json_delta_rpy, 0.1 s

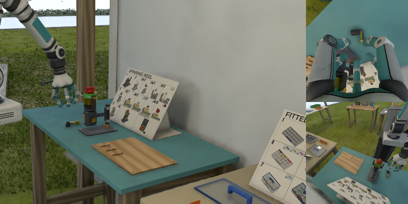R 466 -4 117, 17 -11 -98, 97 -14 18, 51, tips 0 -36 147, 32 -10 147, 19 26 147, -20 26 147, -32 -10 147. Camera -685 -1595 655, 72 64 -26, 67 -74 4

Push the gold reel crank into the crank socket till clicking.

{"arm": {"position": {"x": 0.0, "y": 0.1, "z": -15.2}, "rotation": {"roll": 0.1, "pitch": 0.0, "yaw": 0.3}, "grip": 0.22, "thumb": {"thumb_x": 0.0, "thumb_y": 3.0, "thumb_z": 0.4}, "middle": {"middle_x": 1.3, "middle_y": 1.1, "middle_z": 0.9}, "ring": {"ring_x": -0.6, "ring_y": 1.4, "ring_z": 0.8}}}
